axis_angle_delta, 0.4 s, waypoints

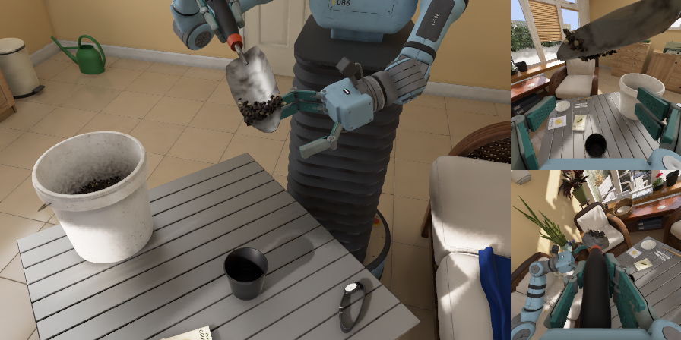R 484 -217 544, 70 56 -44, 37 -82 -44, 30. L 610 -77 415, 56 -79 -25, -82 -57 1, 120. Camera 1184 37 806, -74 -22 -63, -27 96 -1

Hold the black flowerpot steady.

right position: 0.0 0.0 0.0; rotation: 0.00 -1.00 0.02 0.3; gripper: 0.1
left position: 0.0 0.0 0.0
